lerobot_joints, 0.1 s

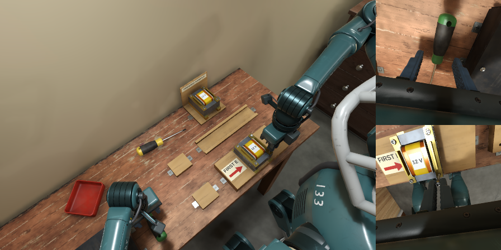R joints 110 32 -101 132 -77 77 -82, 290 -74 117, 0 4 -100, -1 -100 -4, 8. L joints 91 77 -95 117 -90 86 -141, 380 346 59, -1 -1 -100, 1 100 -1, 54. Torso joints 292. Base. Camera 143 298 787, 47 -28 -84, -61 -78 -9
{"right_j1.pos": 110.2, "right_j2.pos": 32.3, "right_j3.pos": -100.6, "right_j4.pos": 132.3, "right_j5.pos": -77.3, "right_j6.pos": 76.7, "right_j7.pos": -82.1, "right_grip.pos": 7, "left_j1.pos": 91.3, "left_j2.pos": 76.7, "left_j3.pos": -95.3, "left_j4.pos": 116.7, "left_j5.pos": -90.4, "left_j6.pos": 86.4, "left_j7.pos": -140.7, "left_grip.pos": 49, "t1.pos": 291.8, "forward.pos": 0.0, "left.pos": 0.0, "turn_left.pos": 0.0}

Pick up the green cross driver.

{"right_j1.pos": 110.3, "right_j2.pos": 32.6, "right_j3.pos": -100.6, "right_j4.pos": 132.7, "right_j5.pos": -77.3, "right_j6.pos": 76.7, "right_j7.pos": -82.0, "right_grip.pos": 0, "left_j1.pos": 91.3, "left_j2.pos": 76.7, "left_j3.pos": -95.3, "left_j4.pos": 116.7, "left_j5.pos": -90.4, "left_j6.pos": 86.4, "left_j7.pos": -140.7, "left_grip.pos": 49, "t1.pos": 291.8, "forward.pos": -0.2, "left.pos": -0.1, "turn_left.pos": 0.0}
